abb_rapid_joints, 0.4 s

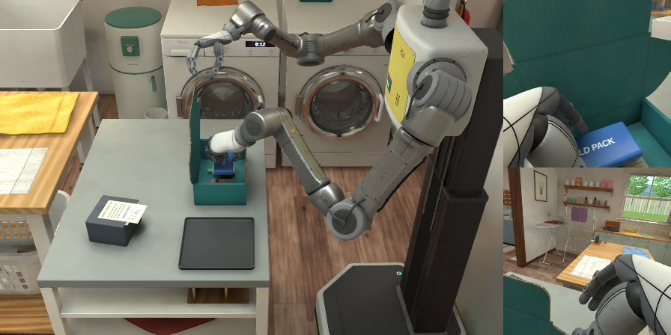R joints 35 45 -19 121 44 -71 60, 677 -190 290, 19 51 -84, 98 -1 22, 32, tips 15 27 134, 25 75 135, 7 75 135, -11 75 131. L joints 27 13 -31 115 16 -85 56, 613 23 121, -1 -42 -91, -100 1 0, 32, tips 13 -18 134, 16 -84 135, 7 -48 68, -11 -47 60. Torso joints 826. Base. Camera 565 1401 1084, -2 -81 -59, -100 2 0
T_ROB_R: MoveAbsJ [35.4,44.8,-19.5,121.3,43.8,-71.1,60.2], vmax, fine, tool0;
T_ROB_R: g_MoveTo 32.0;
T_ROB_R: Set_thumb [14.7,26.6,133.8];
T_ROB_R: Set_index [24.7,74.8,135.4];
T_ROB_R: Set_middle [6.5,74.8,135.1];
T_ROB_R: Set_ring [-11.2,75.0,131.3];
T_ROB_L: MoveAbsJ [26.7,13.0,-30.7,115.4,16.3,-85.4,55.6], vmax, fine, tool0;
T_ROB_L: g_MoveTo 31.8;
T_ROB_L: Set_thumb [13.3,-18.1,133.9];
T_ROB_L: Set_index [15.7,-83.8,135.2];
T_ROB_L: Set_middle [6.9,-48.5,67.7];
T_ROB_L: Set_ring [-10.6,-47.1,60.2];
Set_torso [826.1];
Set_base [0.0,0.0,0.0];

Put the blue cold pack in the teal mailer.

T_ROB_R: MoveAbsJ [41.0,41.5,-23.0,118.0,41.1,-73.5,62.1], vmax, fine, tool0;
T_ROB_R: g_MoveTo 32.2;
T_ROB_R: Set_thumb [14.8,26.4,133.8];
T_ROB_R: Set_index [24.7,74.9,135.4];
T_ROB_R: Set_middle [6.3,75.3,135.2];
T_ROB_R: Set_ring [-11.2,75.7,131.3];
T_ROB_L: MoveAbsJ [29.0,12.6,-35.8,112.5,14.4,-83.1,60.5], vmax, fine, tool0;
T_ROB_L: g_MoveTo 16.6;
T_ROB_L: Set_thumb [14.3,-47.1,126.9];
T_ROB_L: Set_index [19.4,-52.9,127.4];
T_ROB_L: Set_middle [6.9,-47.8,68.1];
T_ROB_L: Set_ring [-10.6,-46.5,60.3];
Set_base [-0.1,-0.1,0.0];
